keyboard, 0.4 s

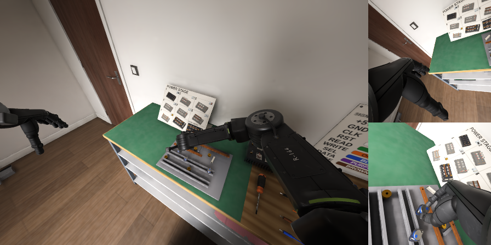R -24 579 440, 0 100 1, -18 -1 98, 7, tips 13 25 104, 13 51 105, 6 38 53, -8 34 48, -18 34 43. L -375 260 240, 0 100 0, 13 0 -99, 81, tips 13 10 103, 18 -89 104, 3 -90 105, -11 -90 102, -24 -88 86. Base. Camera 663, 0 65 76, 100 0 0

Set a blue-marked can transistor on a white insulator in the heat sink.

R> d86 r14 w7 e1 x7 ring -1 1 -1 little 0 1 -1
